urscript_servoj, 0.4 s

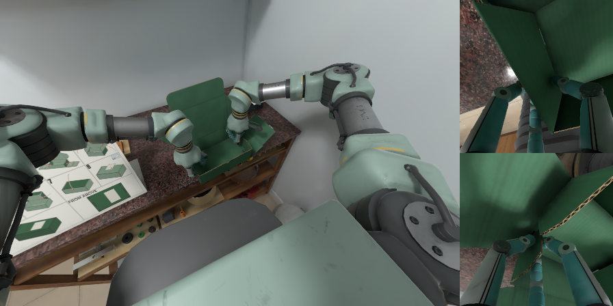R joints 92 45 -109 96 -118 81 109, 539 -263 871, 10 2 -99, -18 98 0, 3, tips 0 -11 146, 5 6 146, -8 5 147. L joints 94 6 -112 95 -111 79 -10, 454 -35 865, 1 -3 -100, 24 -97 3, 24, tips 0 37 147, 10 -6 146, -8 -7 148. Torso joints 366. Base. Head -24 51. Camera 97 -33 1394, 56 -25 -79, -41 -91 0
servoj([1.6071, 0.7834, -1.8944, 1.6800, -2.0582, 1.4079, 1.9088]) # right
rq_move(250) # right
set_thumb([0.000, -0.011, 0.146]) # right
set_index([0.005, 0.006, 0.146]) # right
set_middle([-0.008, 0.005, 0.147]) # right
servoj([1.6461, 0.1120, -1.9565, 1.6651, -1.9307, 1.3714, -0.1822]) # left
rq_move(213) # left
set_thumb([0.000, 0.037, 0.147]) # left
set_index([0.010, -0.006, 0.146]) # left
set_middle([-0.008, -0.007, 0.148]) # left
set_torso([0.366])
set_base([0.000, 0.000, 0.0000])
set_head([-0.4218, 0.8981])

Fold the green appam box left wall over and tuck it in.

servoj([1.7576, 0.8427, -1.8924, 1.8099, -2.0123, 1.5316, 1.7629]) # right
rq_move(184) # right
set_thumb([0.000, -0.033, 0.146]) # right
set_index([0.027, 0.016, 0.146]) # right
set_middle([-0.025, 0.014, 0.147]) # right
servoj([1.6235, 0.1755, -1.9312, 1.7184, -1.9639, 1.2987, -0.1703]) # left
rq_move(209) # left
set_thumb([0.000, 0.001, 0.131]) # left
set_index([-0.026, 0.015, 0.113]) # left
set_middle([0.028, 0.016, 0.111]) # left
set_base([0.000, 0.000, 0.0001])
